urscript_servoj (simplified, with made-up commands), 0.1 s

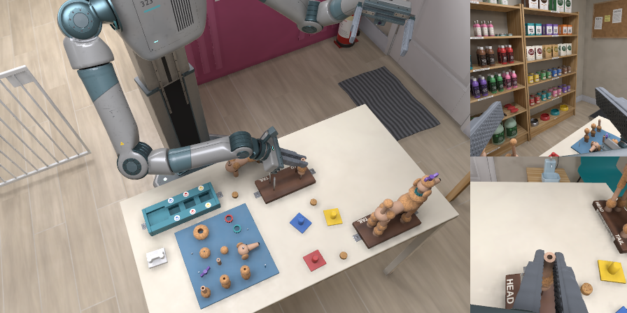R joints 33 13 -62 94 -145 46 0, 589 167 945, 37 70 -60, 88 -47 0, 14. L joints 18 41 25 106 -73 76 -33, 594 390 1338, 58 -81 -7, -80 -59 13, 128. Torso joints 910. Base. Camera 1036 -337 2018, -48 26 -84, 58 81 -8
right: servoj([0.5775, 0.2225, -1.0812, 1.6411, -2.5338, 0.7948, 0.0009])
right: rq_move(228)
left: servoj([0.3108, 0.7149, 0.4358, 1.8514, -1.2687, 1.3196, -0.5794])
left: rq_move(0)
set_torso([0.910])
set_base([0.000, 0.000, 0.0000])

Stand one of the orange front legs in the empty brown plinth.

right: servoj([0.5546, 0.2131, -1.0995, 1.5564, -2.5200, 0.7153, -0.0474])
right: rq_move(255)
set_base([0.000, 0.000, 0.0001])
